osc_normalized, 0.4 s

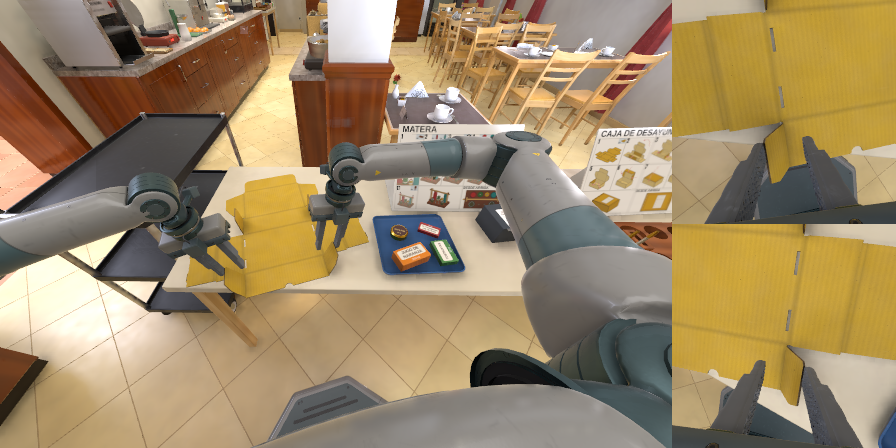R 517 -103 84, 0 18 -98, 2 -98 -18, 44. L 511 165 83, 1 -17 -98, 3 -98 17, 45. Base. Head -15 48. Camera 128 -21 607, 65 -18 -74, -27 -96 0

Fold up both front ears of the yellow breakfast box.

[0.001, 0.250, -0.019, 0.215, 0.009, -0.004, 0.57, 0.011, -0.254, -0.016, -0.218, -0.002, 0.000, 0.59, 0.000, 0.000, 0.000, 0.000, 0.000]
